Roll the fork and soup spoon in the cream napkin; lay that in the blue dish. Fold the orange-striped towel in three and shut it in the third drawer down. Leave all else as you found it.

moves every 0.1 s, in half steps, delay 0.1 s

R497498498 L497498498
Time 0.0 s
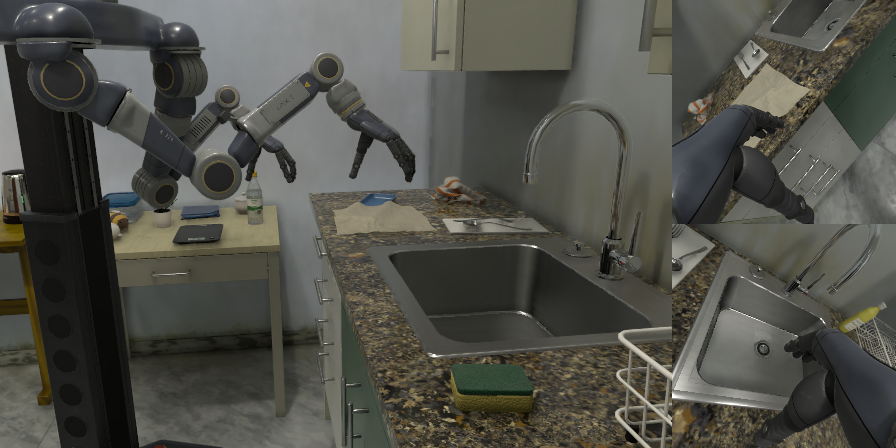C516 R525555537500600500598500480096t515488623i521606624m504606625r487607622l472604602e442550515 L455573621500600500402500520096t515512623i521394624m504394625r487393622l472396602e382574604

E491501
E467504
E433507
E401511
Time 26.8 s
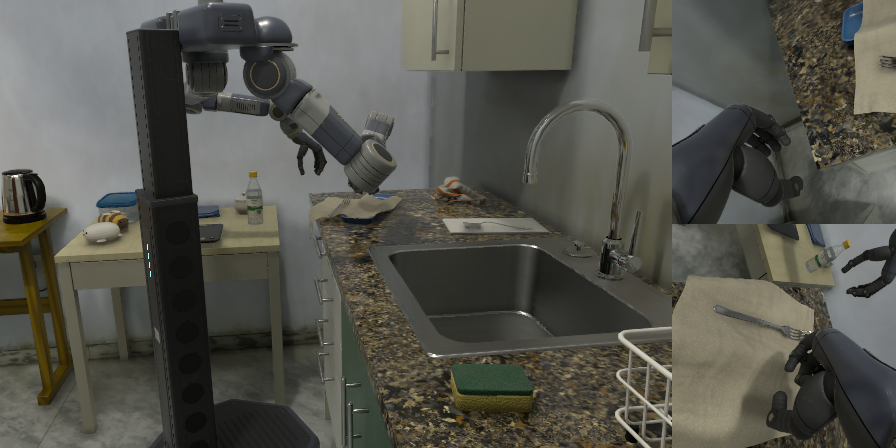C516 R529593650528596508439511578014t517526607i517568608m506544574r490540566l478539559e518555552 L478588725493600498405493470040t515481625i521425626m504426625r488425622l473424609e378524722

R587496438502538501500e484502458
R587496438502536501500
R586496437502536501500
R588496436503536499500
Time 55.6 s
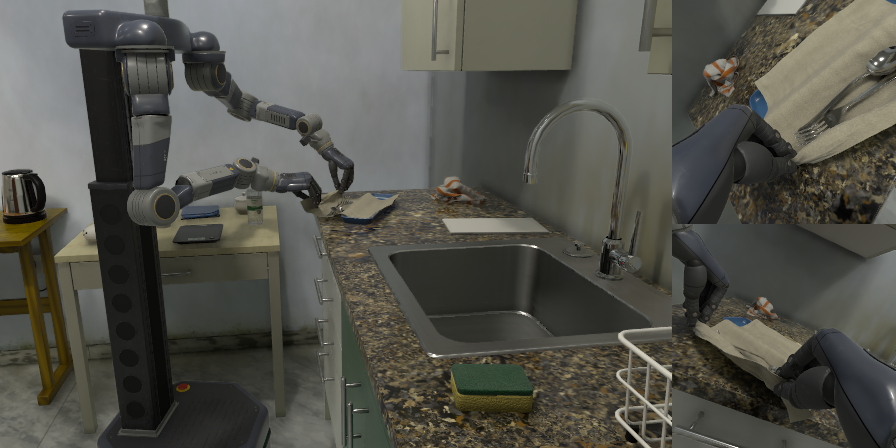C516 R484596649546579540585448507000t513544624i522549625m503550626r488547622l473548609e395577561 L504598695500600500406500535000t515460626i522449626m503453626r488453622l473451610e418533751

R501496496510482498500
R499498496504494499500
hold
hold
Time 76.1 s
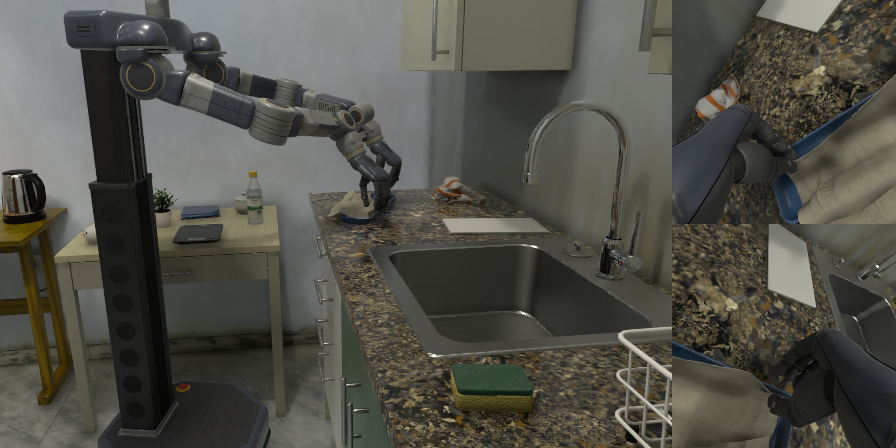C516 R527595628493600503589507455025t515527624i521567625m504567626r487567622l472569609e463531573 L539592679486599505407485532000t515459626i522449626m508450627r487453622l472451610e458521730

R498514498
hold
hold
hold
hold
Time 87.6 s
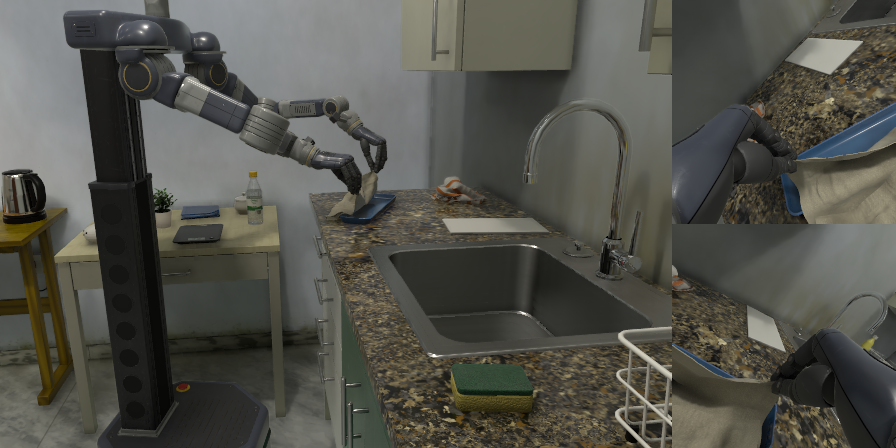C516 R514582630548587495583452472000t516544625i522552626m508551627r487547622l472549609e460534563 L531578681510599487406513532000t515459626i522449626m508450627r487453622l472451610e437542738

Le493560457
Le495556454
Le496552452
Le498548450
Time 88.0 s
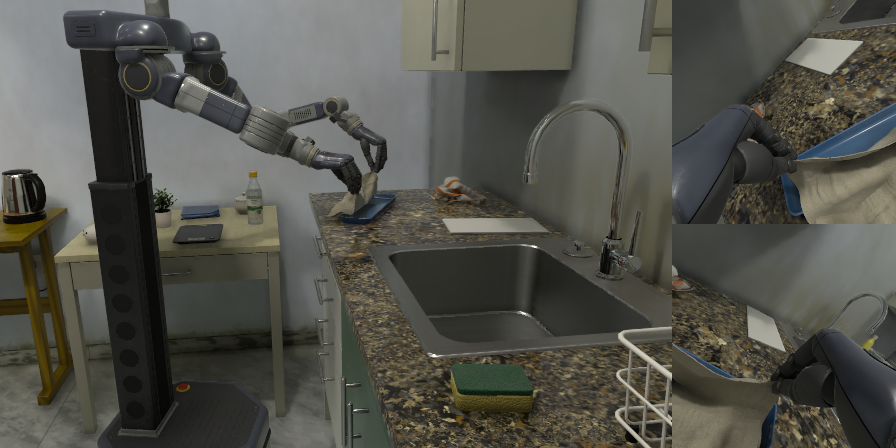C516 R514582630548587495583452472000t516544625i522552626m508551627r487547622l472549609e460534563 L531578681510599487406513532000t515459626i522449626m508450627r487453622l472451610e435555728

L498498498502500498500e500542447
Le500536447
L498498498e502530449
R494498499 L492498501e498528452
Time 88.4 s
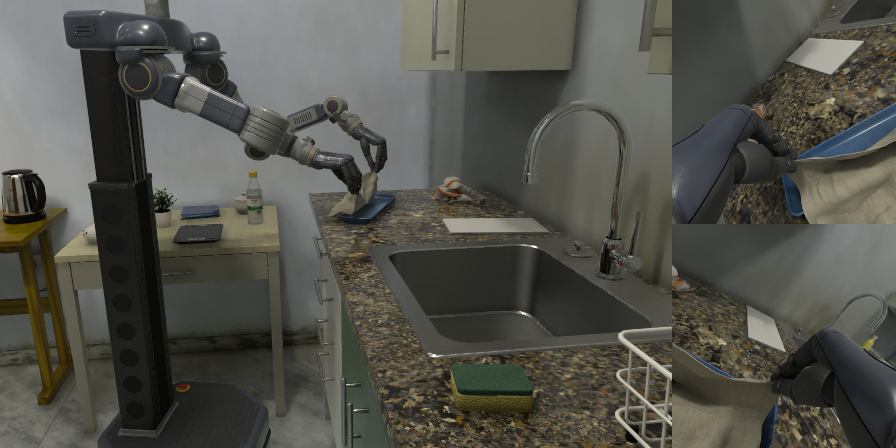C516 R514582630548587495583452472000t516544625i522552626m508551627r487547622l472549609e460534563 L531578681510599487406514532000t515459626i522449626m508450627r487453622l472451610e434563717

R472492504505496503500 L471492509503500493500e474532466
R451484512507490507500 L446484519504498485500
R439482514509488507500e495500485 L435480525505498481500
R437486514509490505500e496502488 L433486523505498481500
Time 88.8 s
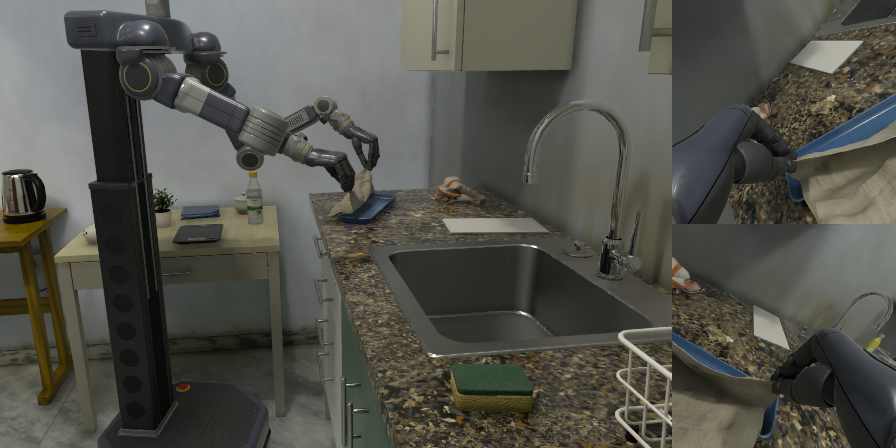C516 R505580632545589502586457474000t516544625i522552626m508551627r487547622l472549609e460534561 L523576685519598490408522532000t515459626i522449626m508450627r487453622l472451610e424571710

R442496516506490499500e495508497 L432500521501498482500
R444508515503490493500e495512507 L435510523497500480500
R446516515500492490500e496516515 L437520522495500479500
R448520515498492488500e495520521 L439526522492500477500
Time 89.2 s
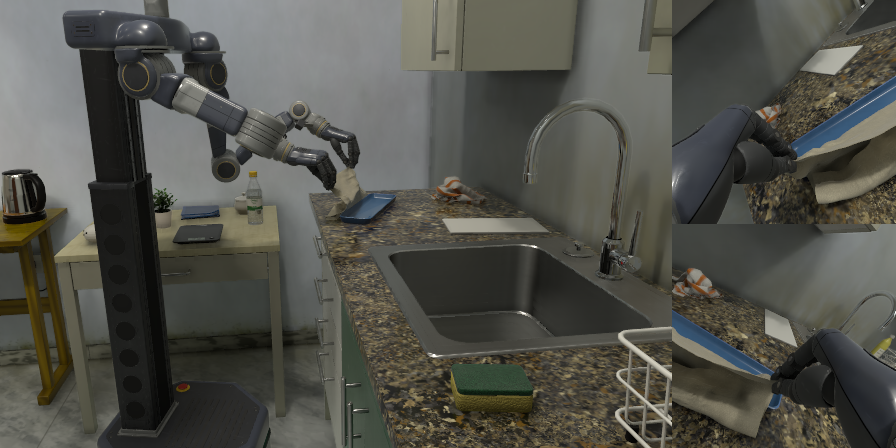C516 R493581636548587507586454479000t516544625i522552626m508551627r487547622l472549609e459537562 L509577690535593489412536530000t515459626i522449626m508450627r487453622l472451610e404579694

R450524514498492488500e493522521 L438530520492500477500
R453528512500494488500e494520523 L442534519492500477500
R463532510500494490500 L454540514491498481500
R471534509499494492500 L463546512491496483500
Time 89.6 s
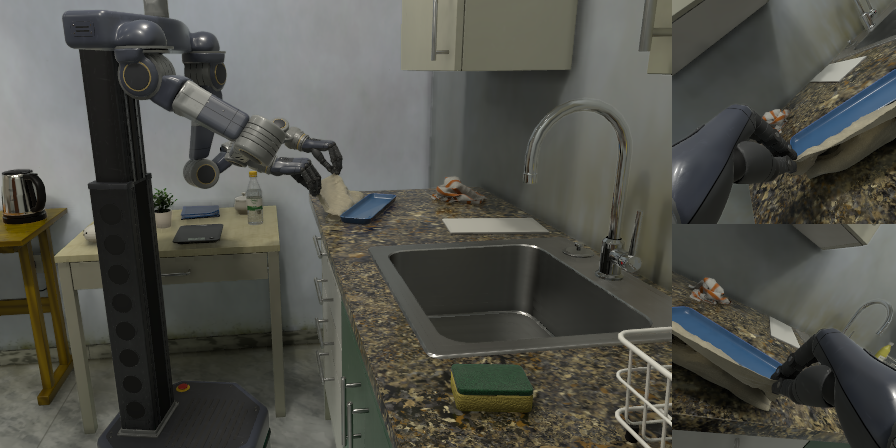C516 R484587639555583510583446484000t516544625i522552626m508551627r487547622l472549609e457542567 L498584694550585483419553526000t515459626i522449626m508450627r487453622l472451610e395577668

R477536506499496494500 L467548511492494485500
R479536505501496496500 L469548509490494485500
R477536506501496494500 L471548509490494485500
R479534505499496494500 L473544508492494487500
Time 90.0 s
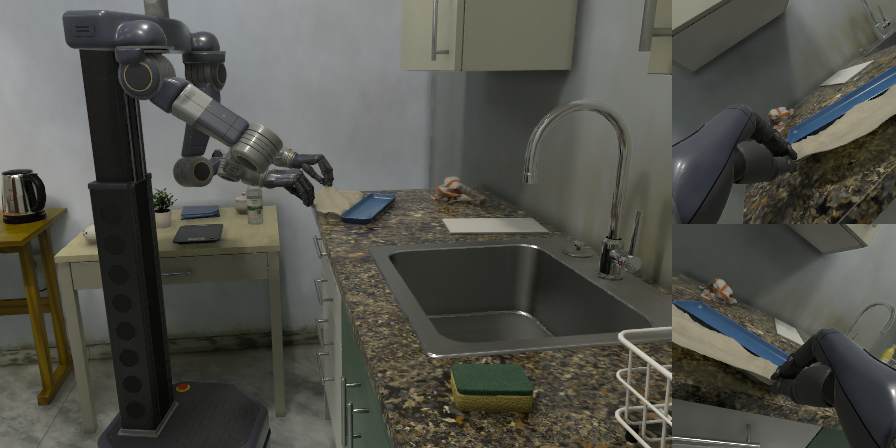C516 R479595640559580511581443487000t516544625i522552626m508551627r487547622l472549609e454546570 L492595696561577479425564518000t515459626i522449626m508450627r487453622l472451610e394574656

R487522504 L481526505495496493500
Re501500508 L492508501
hold
hold
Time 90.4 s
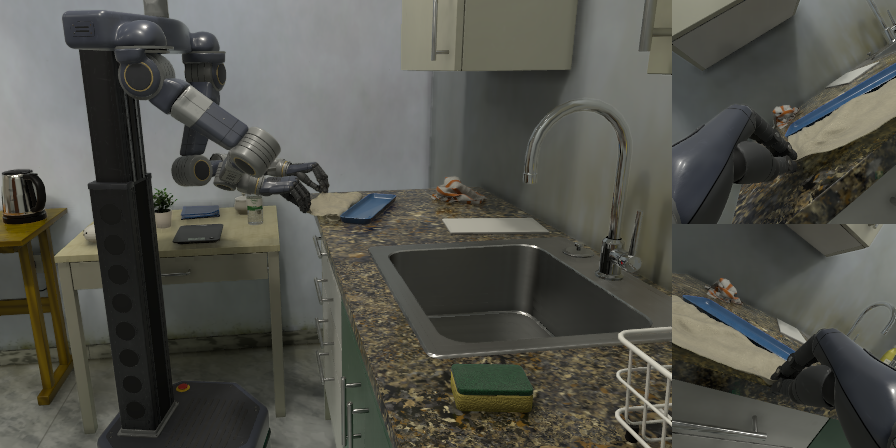C516 R478598641560579511580442488000t516544625i522552626m508551627r487547622l472549609e454548571 L490598697563574478427567515000t515459626i521449626m508450627r487453622l472451610e394573654

hold
R498498498
R492500501502498500500 L496500501
R481506505504496497500 L492500503
R471510509504494497500 L490502504
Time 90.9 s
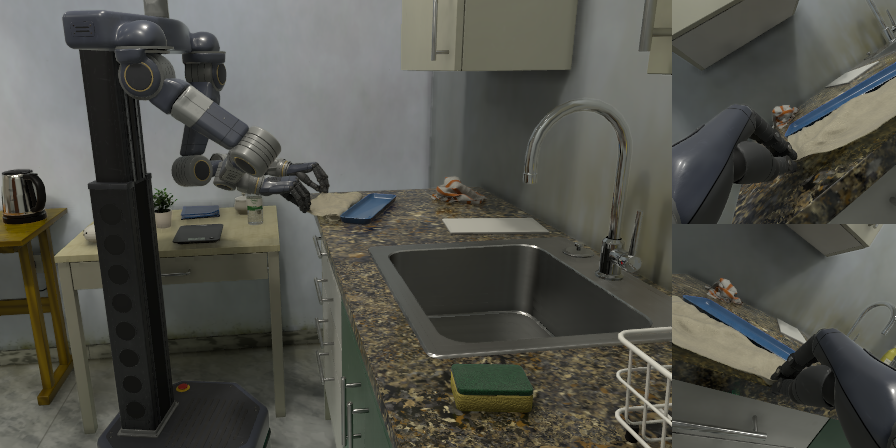C516 R477598641560579513580442488000t516544625i522552626m508551627r487547622l472549609e453548572 L490598697563574478427567515000t515459626i521449626m508450627r487453622l472451610e394573654

R467510509504492499500 L488502502
R475508506504494499500 L490502502
hold
R496500501
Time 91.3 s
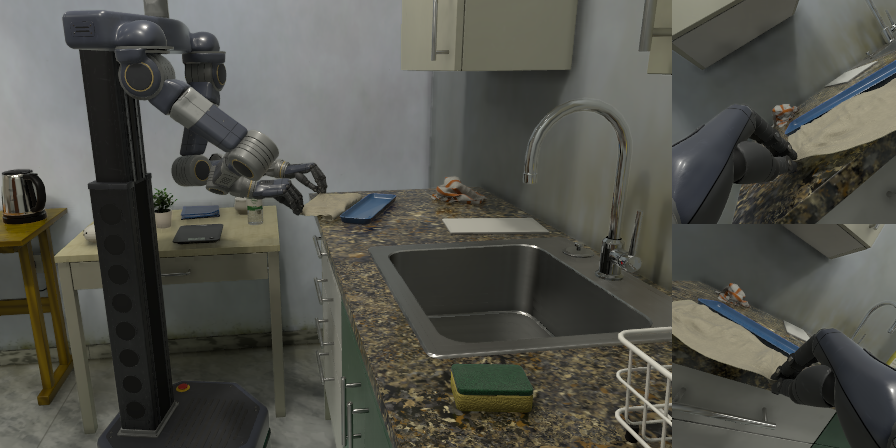C516 R471600643560578517580441490000t516544625i522552626m508551627r487547622l472549609e452550572 L488599697563574478427567515000t515459626i521449626m508450627r487453622l472451610e394573654

hold
hold
hold
R500498500i496477489 L500496500i497521490m497512493
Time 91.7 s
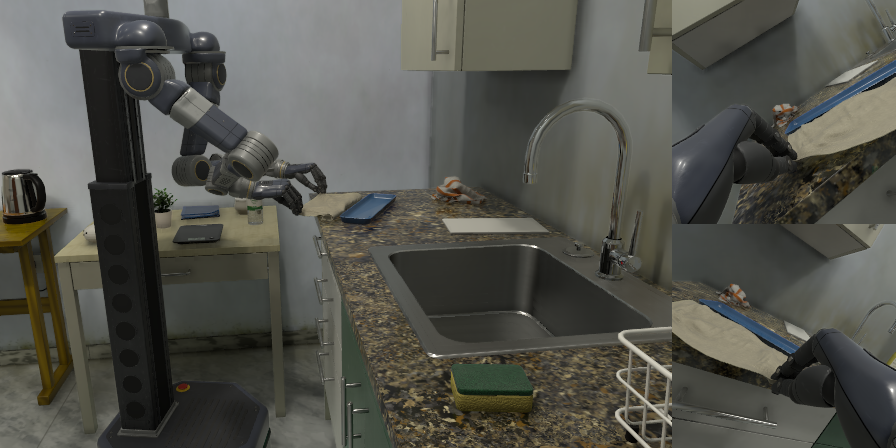C516 R471600643560578517580441490000t516544625i522552626m508551627r487547622l472549609e452550573 L488599698563574478427567515000t515459626i521449626m508450627r487453622l472451610e394573654

R502496500t502524489i498486494m496492495r500505501l499504501 L502494500t503472488i498512495m496506495r500495500l499495500
R504496497t500502497i499503500m496504498r500510500l499510501 L502494498t501495496i499498498m498494498r500490500l499489500
R502496498t499486499i499511499m498513498r499517500l500516500 L502496498t501514499i499487499m500487499r499479502l500483500
R502496498t500482499i498515500m499512499r501513500l500513500 L502496498t502517499i500486499m501488499r500485501
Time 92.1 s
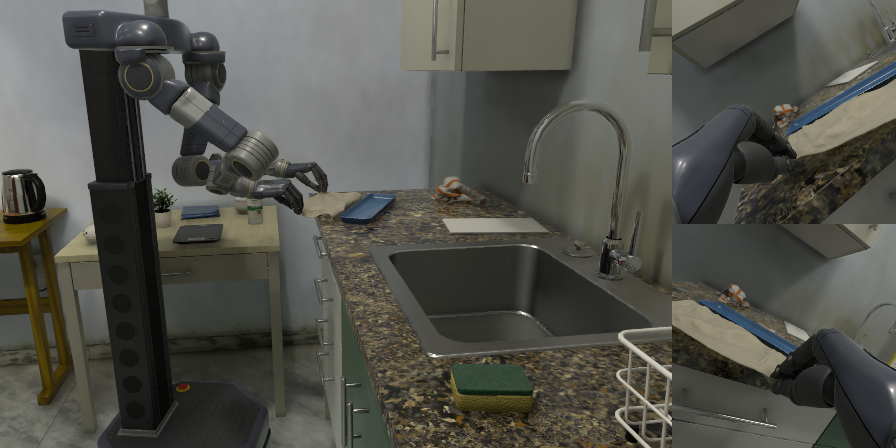C516 R472600643560578517580441490000t515543624i523554626m504554626r487554622l471556610e452550572 L489598698563574478427567515000t514457624i521445626m504446625r487446622l471444610e394573654

R502496500t500482500i498514499m500512500r501509500l501506499 L502494498t501517500i500487500m500488500r501492499
R504496499t500493500i499506499m500505500r501504500l501505500 L504494497t500506500i500495500m500494500r501498499l501496500
R501494496t500498500m500503500r500503500l501504500 L504494501t500502500i500498500m500496500r500497499l501496500
R494492477t500492500i500508500m500509500r500510500l500512500 L507492521t500509500i500492500m500490500r500490500l501489500
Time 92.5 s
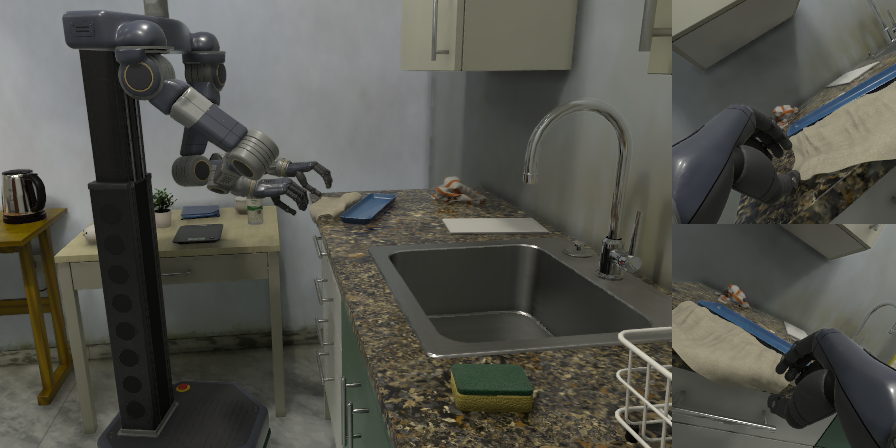C516 R473599643560578517580441490026t515526624i521568625m504567625r488566622l473567609e453549571 L490597697563574478427567515026t515474624i521432625m504433625r488434622l472432610e394574655

R487488459t500483500i500516500m500515500r500517500l500518500e491502455 L512488539t500517500i500483500m500482500r500483500l500481500
R492484461499502506500i500515500m500515500 L520484535503500506500t500524500i500477500m500482501r500477500l499478498
R501480469498506514500i500508500r500509500 L524480522506502513500t500519500i500482500m500482500r500481500l500484497
R516476485495510521500t500497500l500502499 L527478506508504523500l500492497
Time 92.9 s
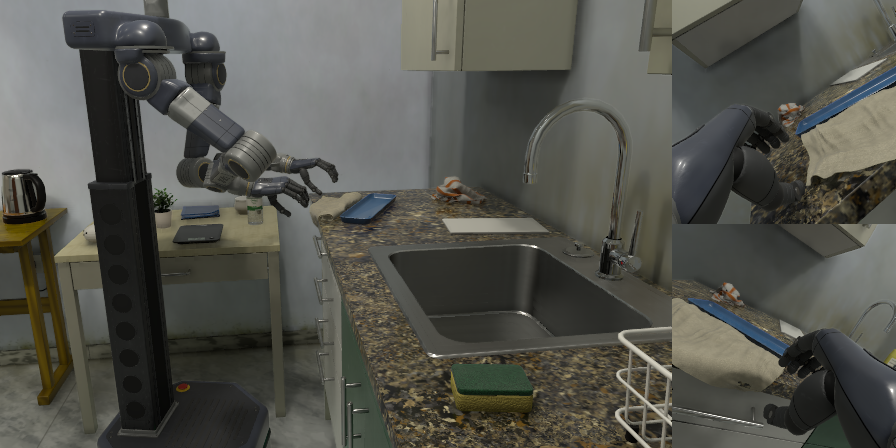C516 R472596636557580516582444489056t515511624i521583625m504582625r488582622l472585610e452548562 L493595704561577479425564516066t515494624i521411626m504414626r488412622l472409609e396577665

R526474498494512527500 L529478491511504529500t500504500
R531476505495514531500l500501500 L532478483513504532500
R534478507497514531500 L531480479513504532500
R535482506497512531500e509488507 L528484475513504530500
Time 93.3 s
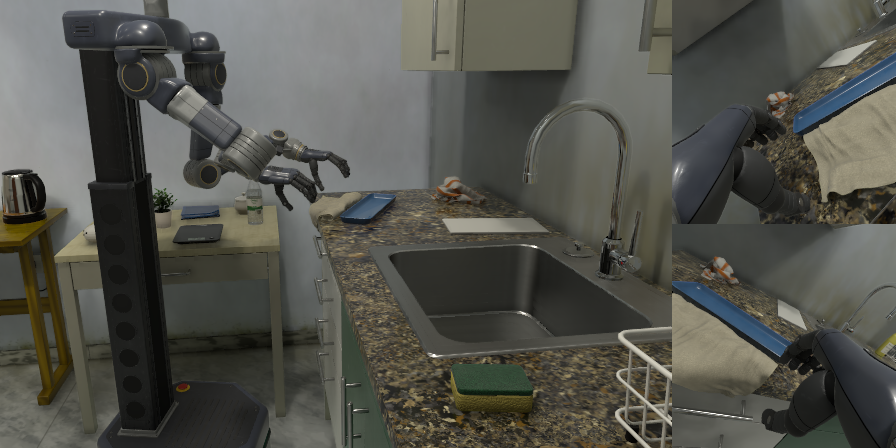C516 R477592635540591509591462482060t515509624i521584625m504584625r488584622l472587609e452547561 L500591702541590484413544524080t515501624i521406625m504406625r488405622l473407608e398579679

R539486506495512531500e514484512 L530488473513504530500
R544490507495512531500e520478521 L530492471513504532500
R546496509495512531500e520478523 L529496469513502532500
R548500508497514531500e518480525 L529498465511502531500
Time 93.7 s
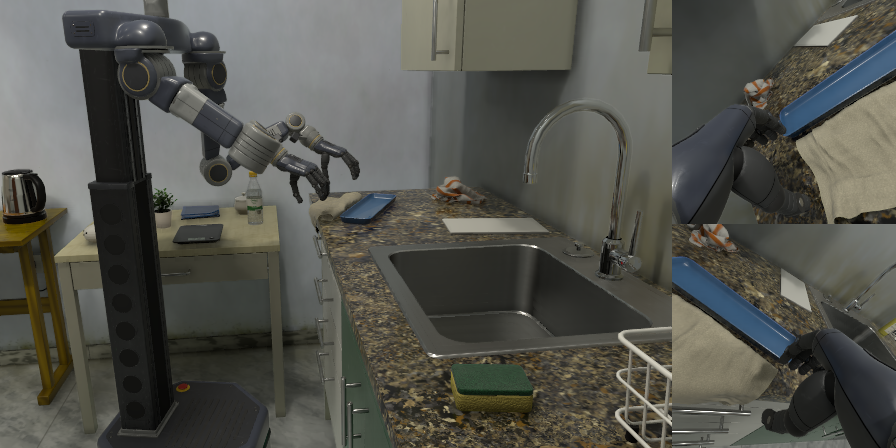C516 R486589637517598502595484475060t515509624i521584625m504584625r488584622l472587609e456542565 L506589697518598494406519530080t515501624i521406625m504406625r488405622l473407608e408578697

R544502507497512529500 L527500465511504529500
R525500504499508518500 L515500479507502517500
L503498491503500506500
hold
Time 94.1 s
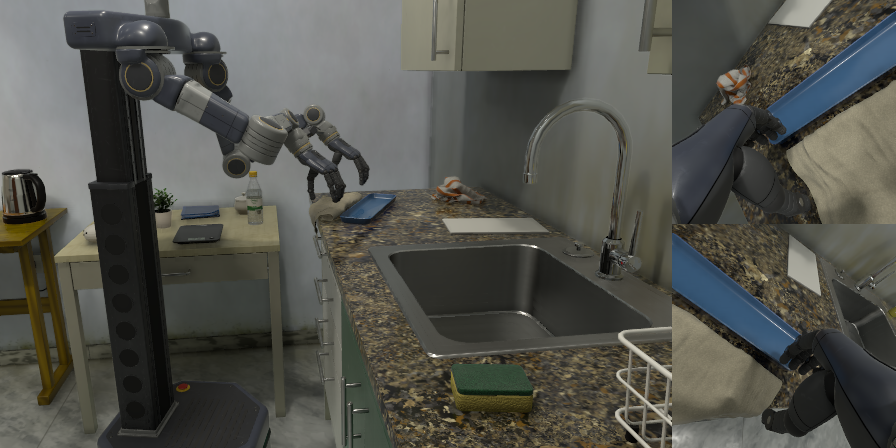C516 R493590638499600500595501467060t515509624i521584625m504584625r488584622l472587609e458540569 L510590692500600500405500532080t515501624i521406625m504406625r488405622l473407608e418574706

R495498497
hold
hold
R502500498 L500500500
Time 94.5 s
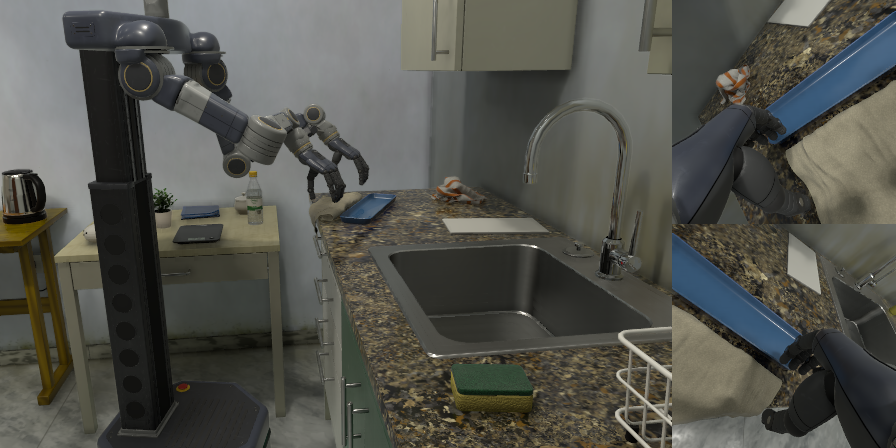C516 R493590638500600500595500467060t515509624i521584625m504584625r488584622l472587609e458540569 L510590692501600500405500532080t515501624i521406625m504406625r488405622l473407608e418574706

L500500498
hold
hold
R498500498
hold
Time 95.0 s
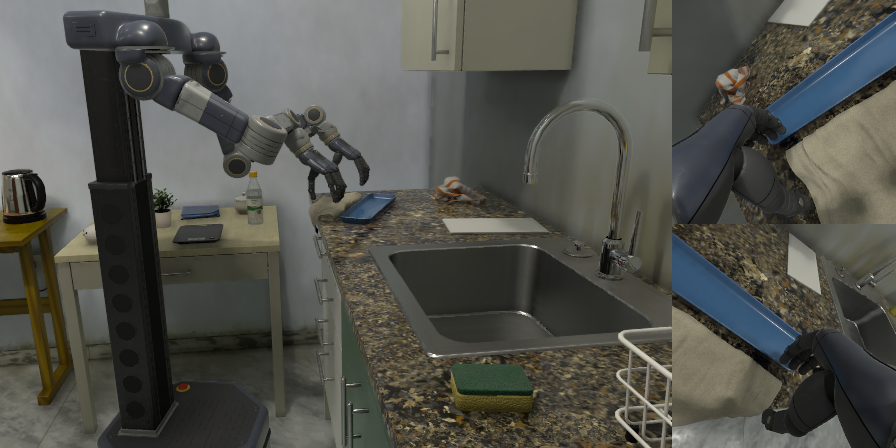C516 R493590638500600500595500467060t515509624i521584625m504584625r488584622l472587609e458540568 L510590692501600500405501532080t515501624i521406625m504406625r488405622l473407608e418574706

R496506499497500494500t500492500i500508500m500508500r500508500l501504499 L498504500
R492516499493500485500t500489500i500511500m500511500r500511500l500509497 L498510498
R490526502493500479500t500491500 L498516498
R488528502492498475500 L496518499
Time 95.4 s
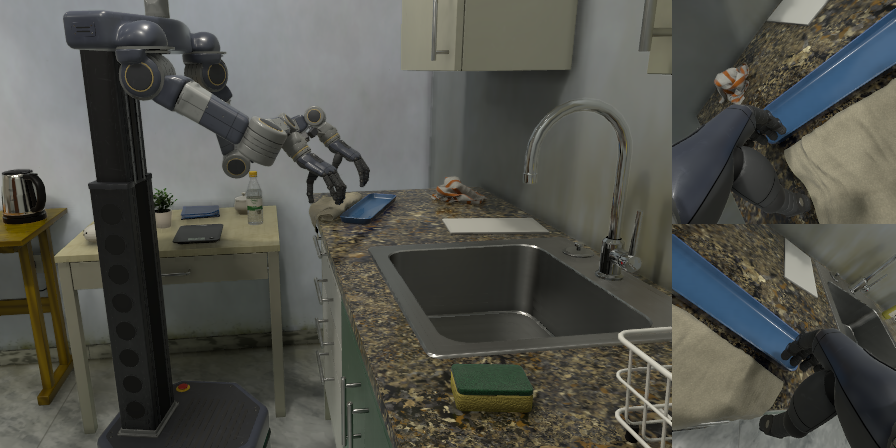C516 R493594638509600497594490468079t515500624i521594625m504594625r488594622l473595607e457542570 L510592692501600500405501532080t515501624i521406625m504406625r488405622l473407608e417575705

R488528500492500475500m500501500 L496518499500502498500
R488528500492500477500 L498518498
R490530502492500477500e496510523 L498518498
R490530502492500475500e494510525 L498518500
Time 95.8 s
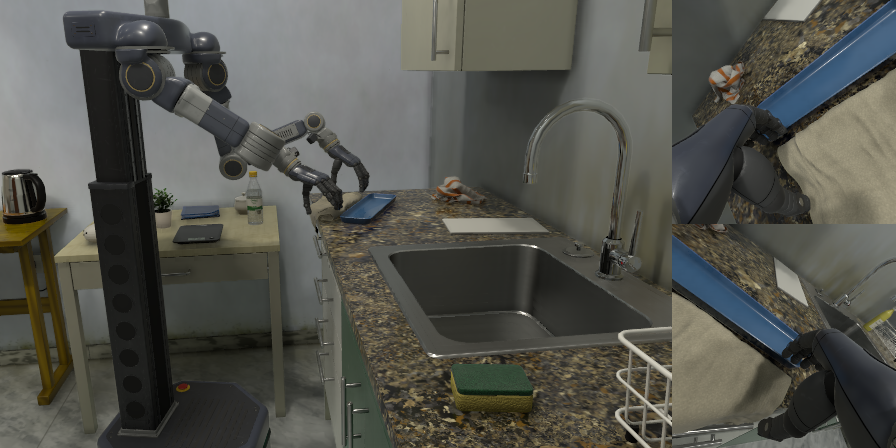C516 R491600638527596490591471469081t515498624i521595625m504595625r488595622l472596606e456545575 L510597692501600500406501533080t515501624i521406625m504406625r488405622l473407608e415576703

R494526499495500481500e493512521 L498518500500500498500
R496524499 L498520498
R499522496500500498500 L498522498
R499522496 L498522498
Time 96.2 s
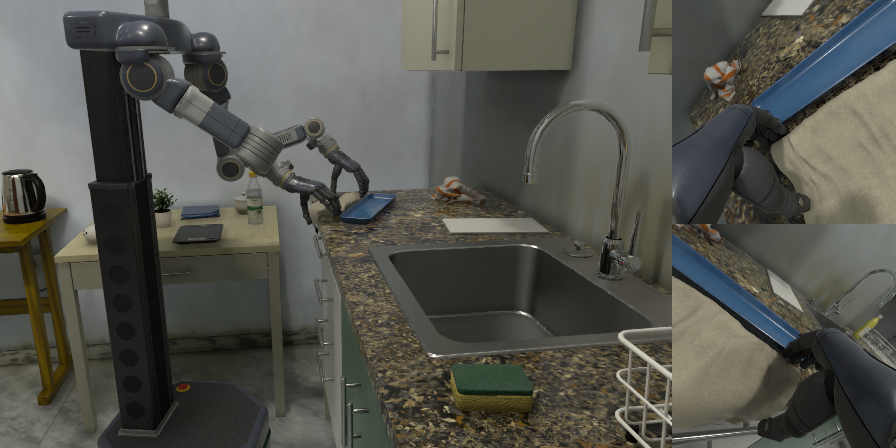C516 R491605638536593488588462470081t515498624i521595625m504595625r488595622l472596606e455548577 L510601692502600499406502533080t515501624i521406625m504406625r488405622l473407608e413577701

R500518498t500506500i500494500m500495500r500496500l500488503 L500516498t500495500i500505500m500505500r500504500l500506501
L499508496
R504500497500500498500t500506500i500494500m500495500r500496500l500490502 L501508496t500495500i500505500m500505500r500504500l500505501
R506498497t500506500i500494500m500495500r500496500l500494500 L506502497t500495500i500505500m500505500r500504500l499500499
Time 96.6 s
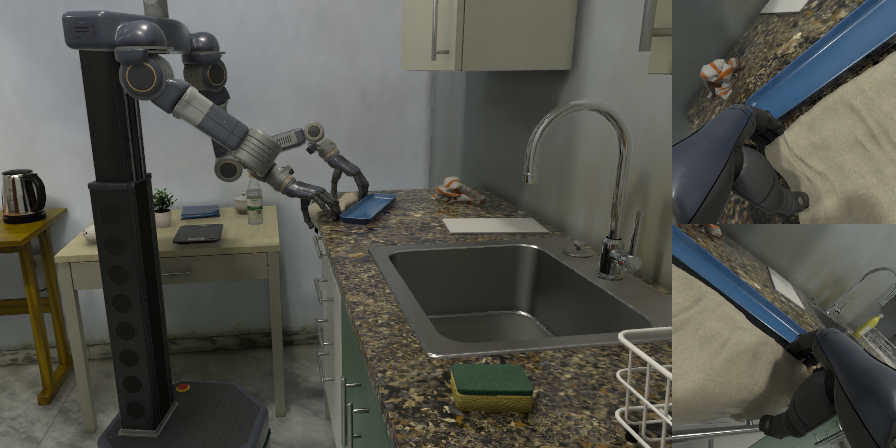C516 R492608638537592488587461470071t515504624i521590625m504592625r488591622l472584609e454548578 L510603691502600500406502533072t515498624i521411625m504411625r488409622l474416611e413577701

Rt500506500i500494500m500495500r500496500 L504502497t500494500i500505500m500505500r500504500l499498499
R504498497500500500500t500505500i500494500m500495500r500496500l500496500 L504502497t500494500i500505500m500505500r500504500l499497498
R506496497501500508500t500505500i500494500m500495500r500496500l500495500 L504502497t501494500i500505500m500505500r500504500l499497498
R508492497507500521500t500505500i500494500m500495500r500496500l500495500 L504502497500500500500t501494500i500505500m500505500r500505500l499496498
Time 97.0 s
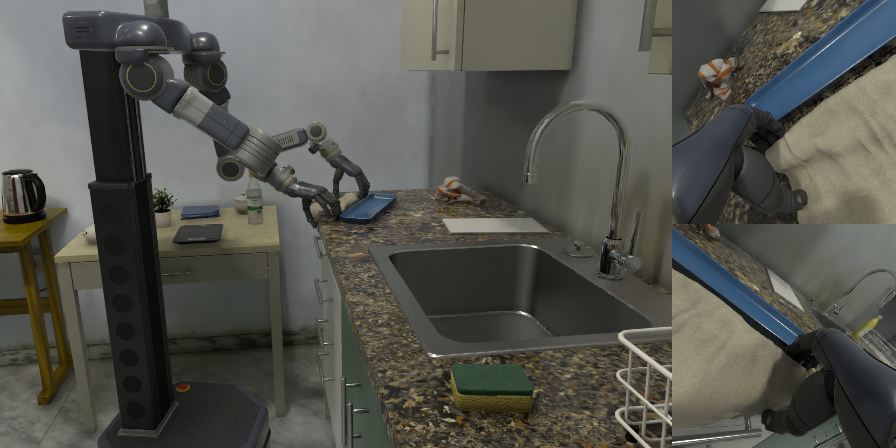C516 R493607638535593488588463470062t514509624i521584625m504587625r488586622l472578609e454548577 L512603691502600500406502533062t514494624i521417625m504417625r488414622l474418611e414576702

R507490495511500531500m500495500r500495500l500495500e507484470 Lt501494500i500505500m500505500r500505500l499492498
R509490494512500535500i500495500m500495500r500495500l500495500e507484470 L503502495500500502500t500494500i500505500m500505500r500505500
R509490494512500535500t501505500i500495500m500495500r500495500l500495500e506488473 L503502495t500494500i500505500m500505500r500505500
R509490494512500535500t502501500i500495500m500495500r500495500l500495500e504492475 L504500497t500494500i500505500m500505500r500505500
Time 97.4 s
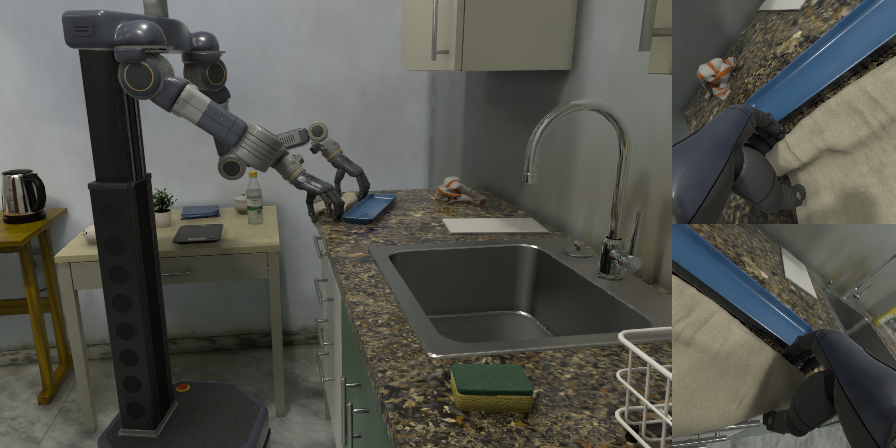C516 R494604637513599495594486468058t513509624i521581625m504584625r488580622l472571609e456545571 L512603691500600500406500533050t515488624i521423625m504424625r488420622l472410609e415576703

R508494497511500529500i500495500r500495500l500495500e501494482 L502500498t500495500i500505500m500505500r500505500
Ri500495500m500495500r500495500l500495500e500496490 Lt500495500i500505500m500505500r500505500
Ri500495500m500496500r500494500l500495500 L500500498i500505500m500505500r500505500
Rm500496500r500494500l500495500 Lt500496500i500505500m500505500r500506500
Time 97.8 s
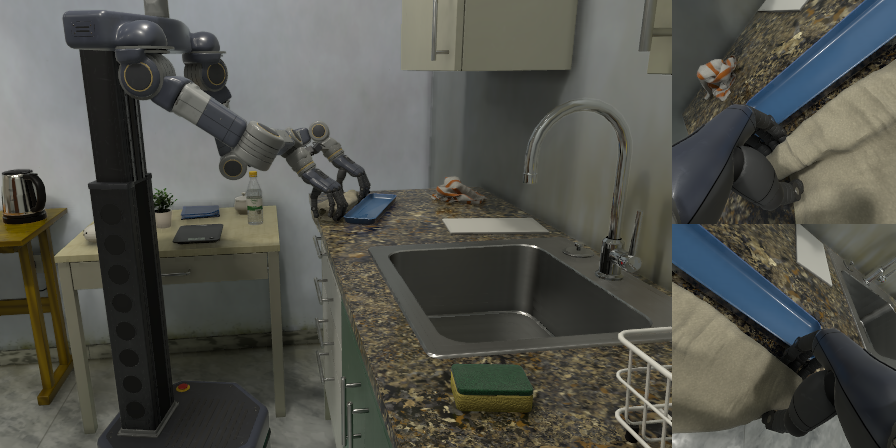C516 R495603637501600500595499468053t515510624i521578625m504578625r488573622l472565609e456544569 L513603691501600500406501533039t515483624i521428625m504430625r488427622l472410609e416576703

Rm500496500r500494500l500495500 Lt500496500i500505500m500505500r500506500
Ri500495500m500496500r500494500l501494500 Li500506500m500505500r500506500
R496498499m500496500r500494500l501494500 L498494500t500497500i500506500m500505500r500506500
R495486497m500496500r500494500l500494500 L498482502t500496500i500506499m500505500r500506500
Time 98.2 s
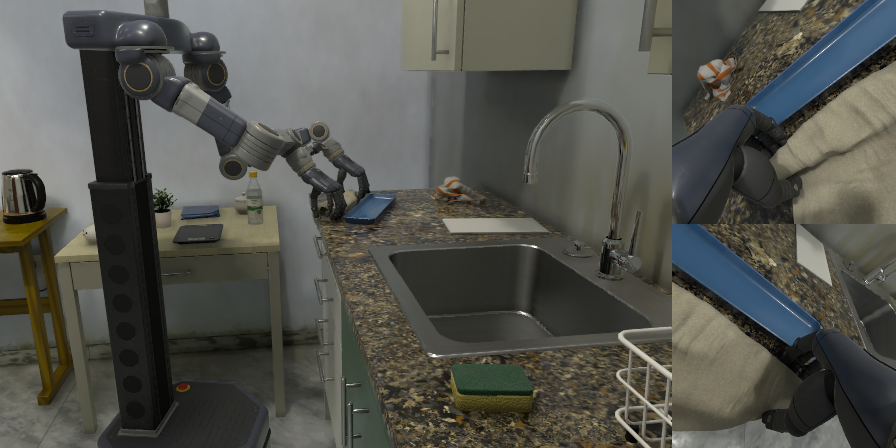C516 R495603637501600500595499468048t515510624i521574625m504573625r488566622l473558609e456544568 L513603691500600500406500533029t515479624i521434626m504436625r488435622l472410609e416576703

R497468494i500495500m500496500r500494500l500495500 L500466502i500506499m500505500r500506500
R501452494i500495500m500496500r500494500l500495500 L502452498t500496500i500505500m500505500r500506500
R505446493m500496500r500494500l500495500 L505444495t500497500m500505500r500506500
R505444495i500495500m500496500r500494499e514474496 L509442494t500496500i500504500m500505500r500506500e535480531
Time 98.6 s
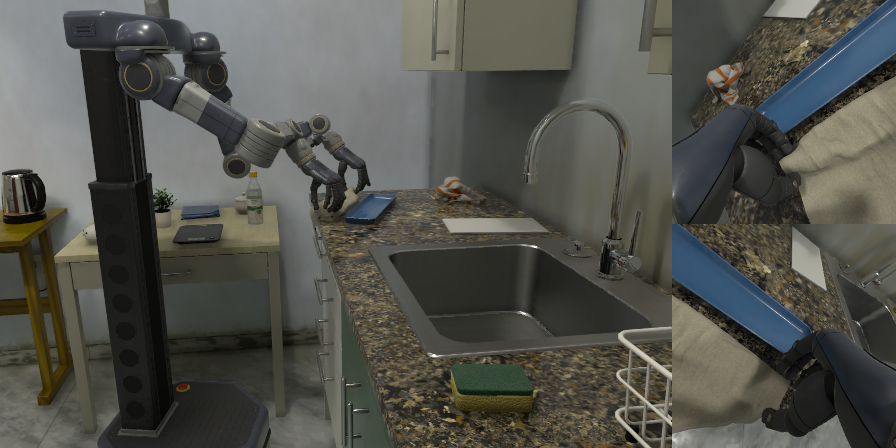C516 R495594636500600500595500468042t515510624i521568625m504567625r488558622l472551610e458541567 L514594691501600500406501533019t515475624i521440625m504443625r488442622l472410609e420574706

R513442494i500495500m500496500r500494499e515470495 L515444493t500496500i500505500m500505500r500506499
R523444490i500495500m500496500r500495500e513472494 L525444492t500496500i500505500m500505500r500506499
R530448487i500495500m500496500l500504500e511472492 L534446486t500496500i500505500m500505500r500505500
R538452484i500495500m500496500e511472492 L540450483t500496500i500505500m500502500r500501500
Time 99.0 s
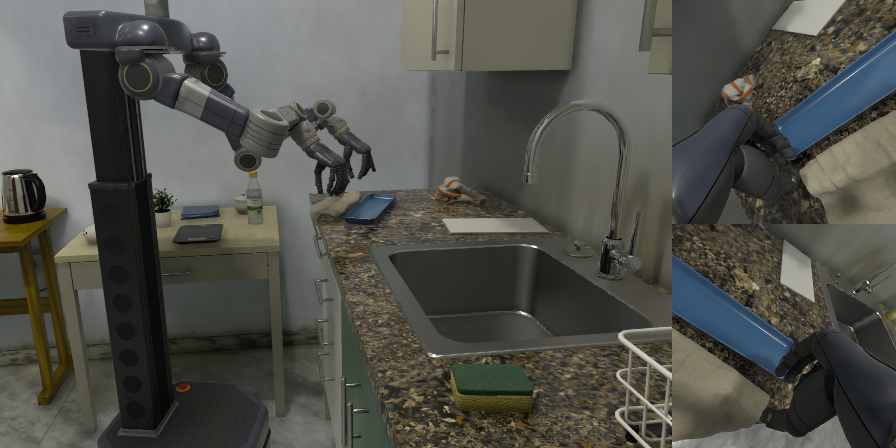C516 R500582635500600500595500468037t515510624i521562625m504562625r488552622l472550609e460535566 L520582689500600500406500533008t515470624i521446626m504449625r488449622l472410609e430568712

R530464485i500495500m500496500 L532464485t500496500
R513482492i500495500m500496500 L515482493t500496501
Ri500495500m500496500 L500494498t500496500
Ri500495500m500496500 Lt500495500
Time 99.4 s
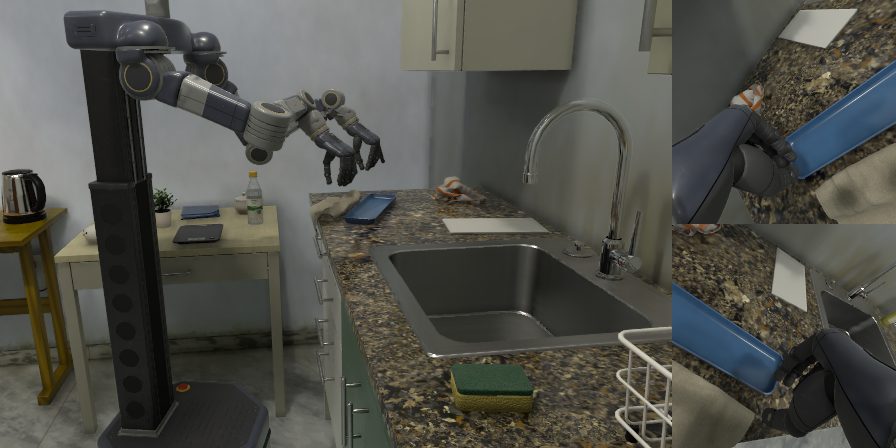C516 R505578633500600500595500468031t515510624i521556626m504557625r488551622l472553609e462532565 L525577687500600500406500533001t515465625i521449626m504450625r488449621l472410609e435564714

Ri500494500m500496500 Lt500494500
Rm500496500 L498500498500500500500
Rt500505500i500498499m500498500 Lt500495500
Rt500516499i500495498 Lt500495498i500503499m500501499
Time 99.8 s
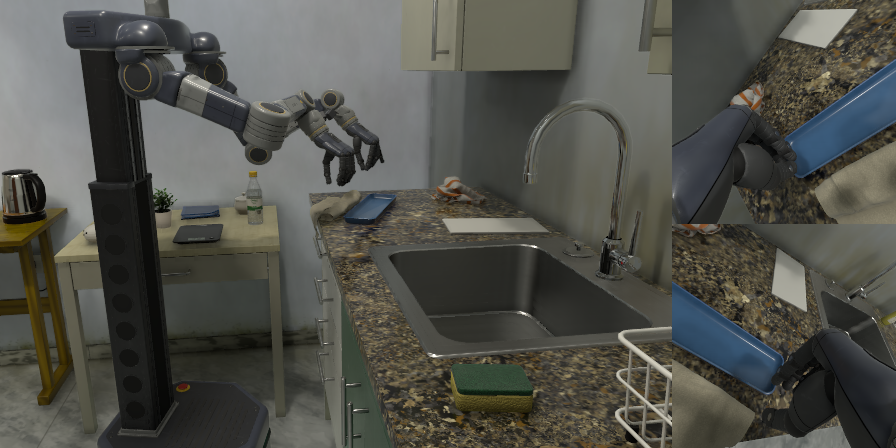C516 R504578633500600500595500468025t515511624i521550625m504553625r488551622l472553609e462532565 L524577688500600500406500533000t515460625i521449626m504450625r488449621l472410609e435565714

Rt500511500i501500500m500498500 Lt501489496i500507498m500503499
Rt500511500 Lm500503499
Rt500508500 Lt500497499i500503499m500501500
Rt499508500m500499500 L498498498
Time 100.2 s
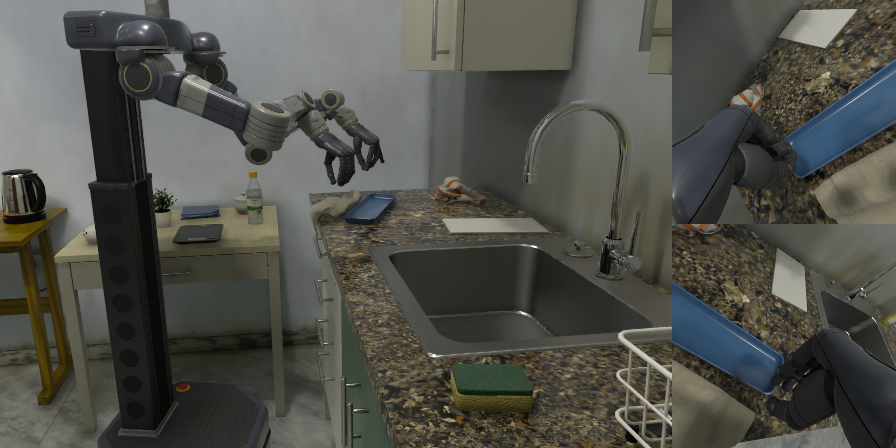C516 R504578633500600500595500468009t515526624i522550625m504551625r488551622l472553609e462532565 L524577688500600500406500533000t515459624i521450626m504451625r488449621l472410609e435565714

Rt500508500i499500500
Rt500506500 Lt501496499
Rt500506500 Lt501497499
Rt500505500
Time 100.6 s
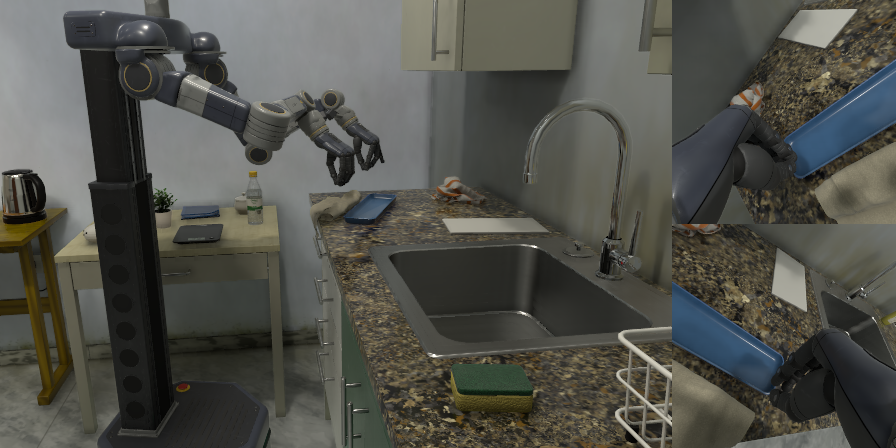C516 R504578633500600500595500468001t515535624i521550625m504550625r488551622l472553609e462532565 L524577688500600500406500533000t515460625i521451625m504451625r488449621l472410609e435565714

Rt500505500
Rt500505500 Li500501499
Rt500505500 Lt500496498
Rt500503500
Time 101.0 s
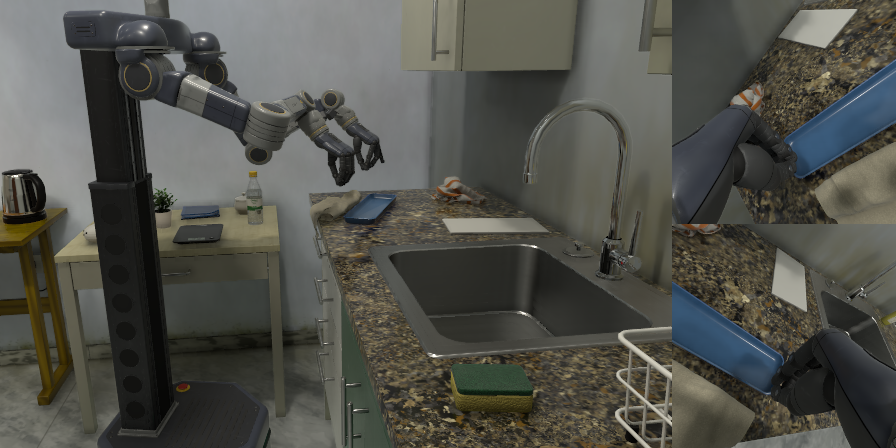C516 R504578633500600500595500468000t515540625i521551626m504550625r488551622l472553609e462532565 L524577688500600500406500533000t514461624i521452625m504451625r488449621l472410609e435565714

Rt501508497i500495498m500498499
R496500499i500495498m500499499r499501500l500501500 L496500499t501497499i500495501m500498500r499499501
R494506501t500495499i500508501m500510501r499509501l498510502 L492504499t500509501i501487503m499487502r499488502l500499500
R490510502t500476502i501524502m499522502r499521501l498520502 L490510502t500527501i502466503m499472502r497470502l500498499
R490512502t500470501i501532500m500531501r500530500l500528500 L488512502t500535500i500461500m500463500r498465500l500498499
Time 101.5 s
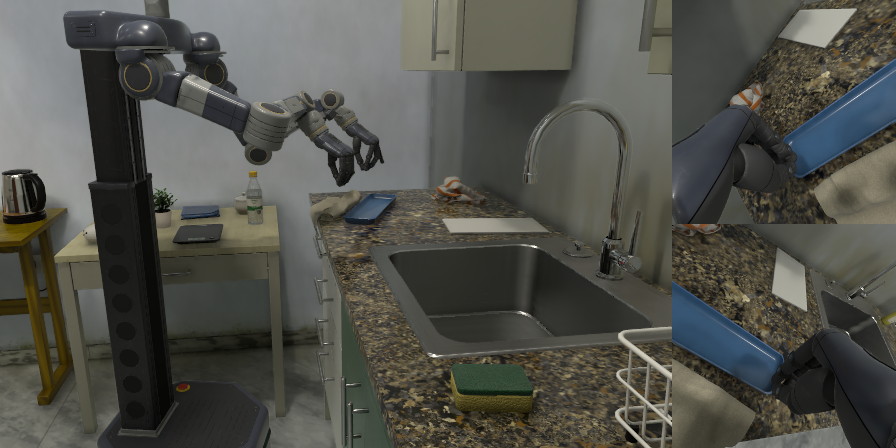C516 R504579633500600500595500468001t515539624i521555626m504556625r487557622l471560611e461533565 L524578688500600500406500533007t514466625i521446627m504443626r487442623l472410609e434565713

R490512502t500474500i500524499m500521500r501521499l501520499 L488510502i499472499m500474499r500479499
R490512502i499513498m501514499l501513498 L488510500i499485496m500485498l501498499
R490512502i499504499r500506499l502506498 L488512502t501504500i500494498m500495499r502494499l500496499
R490512502 L486512502r501494499
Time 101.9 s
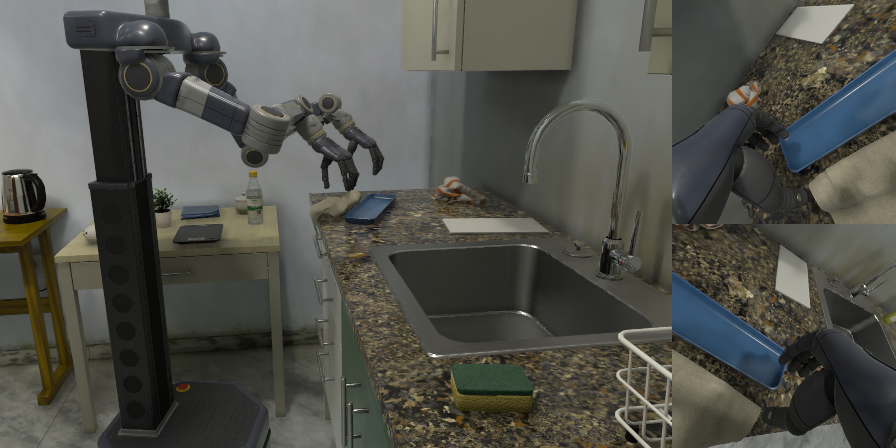C516 R502581634500600500595500468059t515509624i521585626m504583626r488582622l471585610e461535566 L522581688500600500406500533071t514497624i521411626m504410625r486414623l473412609e431567712

R490512502r500503500 L486512502
R490510502l500501500 L488510500
R490510502 L488510500
R490512500 L488510502
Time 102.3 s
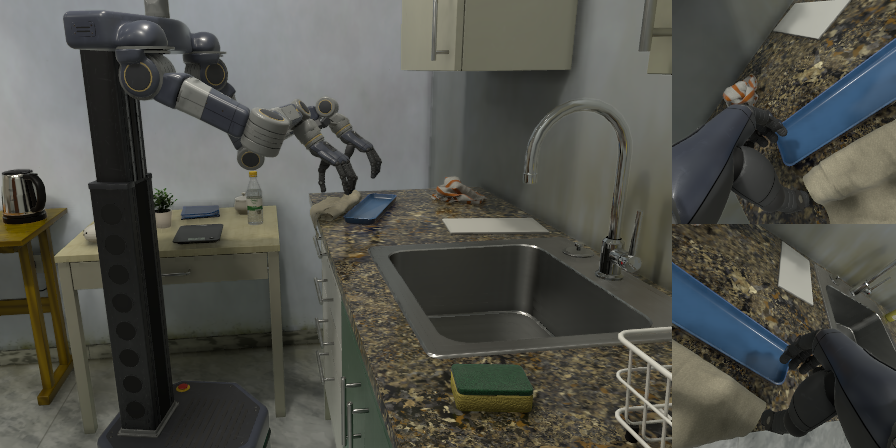C516 R501584635500600500595500468062t515508624i521585625m504585625r487586622l472588609e460536566 L519584689500600500406500533073t515497625i521409626m504409625r487409622l473408608e428569711

R490512500500502500500 L488512502
R492512501 L488512500
R492512501 L488512500
R490512502e500500500 L488512502
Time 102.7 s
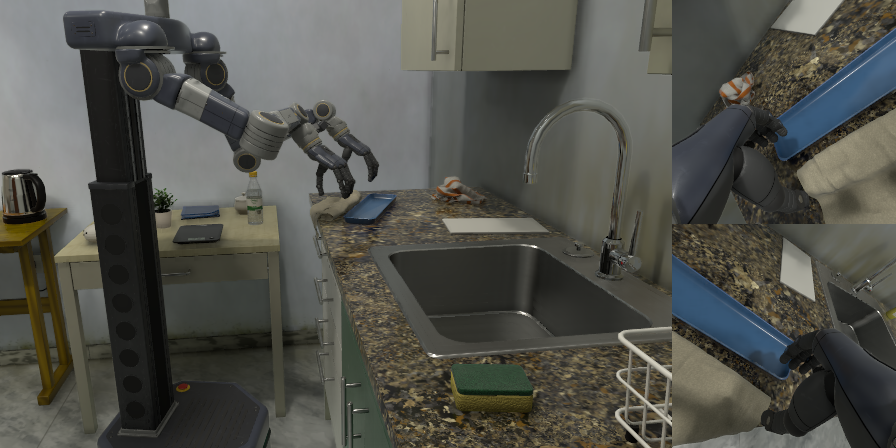C516 R499587635500600500594500467062t515508624i521585625m504585625r488586622l472588609e459538567 L517587689500600500406500533073t515497625i521409626m504409625r487409622l473408608e425571710

R490512502 L488512502
R490510502 L488510502
R490512502 L488510500
R490512504 L488512500
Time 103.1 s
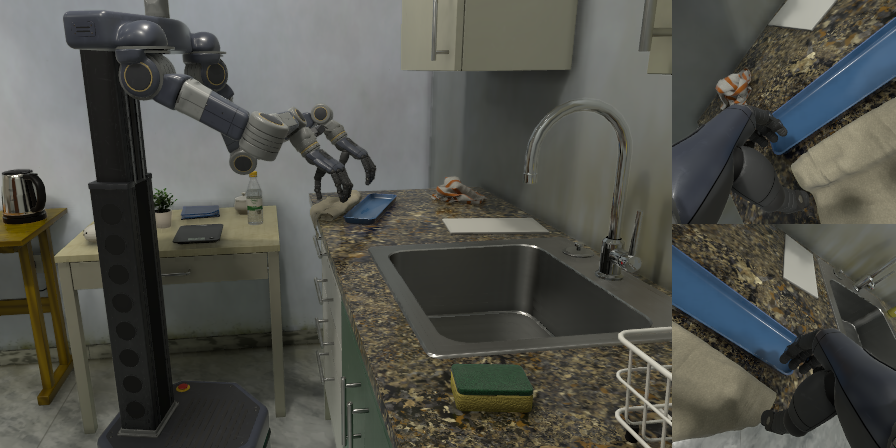C516 R497590636500600500594500467062t515508624i521585625m504585625r488586622l472588609e459539567 L515590690500600500406500533073t515497625i521409626m504409625r487409622l473408608e422573708

R490512502 L488512502
R492512501 L488512502
R492512501 L490512502
R492512501 L490514500
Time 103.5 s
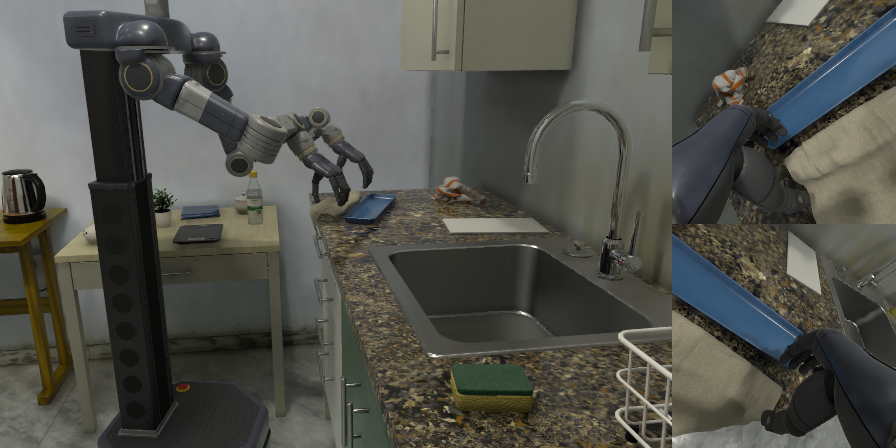C516 R496593637500600500594500467062t515508624i521585625m504585625r488586622l472588609e458540568 L513593691500600500406500533073t515497625i521409626m504409625r487409622l473408608e419574706

R494516499 L490516500
R494526499 L492524501
R494534499 L494534501
R496538501e494510501 L496538499
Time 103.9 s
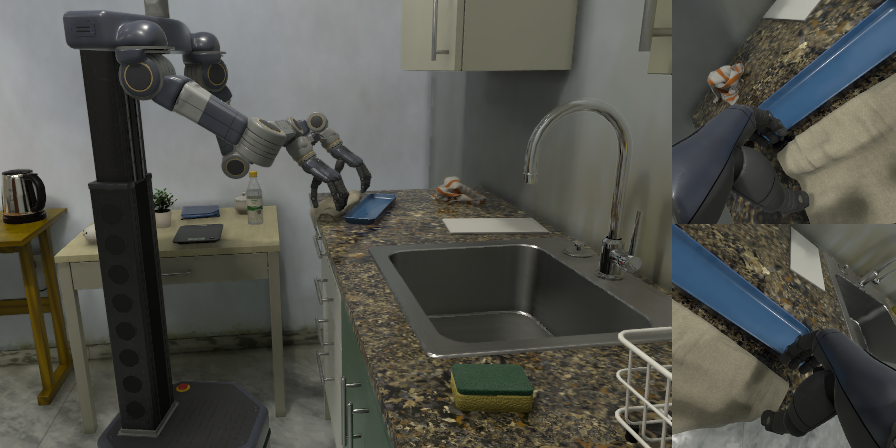C516 R495598637500600500594500467062t515508624i521585625m504585625r488586622l472588609e457543568 L512598691500600500406500533073t515497625i521409626m504409625r487409622l473408608e416575703

R498534498 L498534498
R498518498 L498518498
hold
hold
